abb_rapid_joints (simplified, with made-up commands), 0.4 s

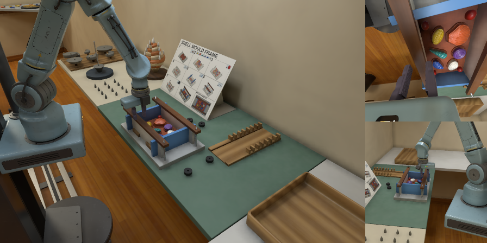R joints 25 25 13 131 -21 30 66, 422 -90 125, 0 0 -100, 96 27 0, 29. Torso joints 510. Base. Camera 265 -961 657, 29 78 -55, 94 -35 0
MoveAbsJ [24.8,24.9,13.1,130.7,-20.8,29.6,65.8], v10, fine, tool0;
g_MoveTo 29.1;
Set_torso [509.6];
Set_base [0.0,0.0,0.0];

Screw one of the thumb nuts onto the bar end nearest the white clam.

MoveAbsJ [34.6,29.6,19.8,119.2,-28.0,39.3,37.2], v200, fine, tool0;
Set_base [0.0,0.2,0.0];
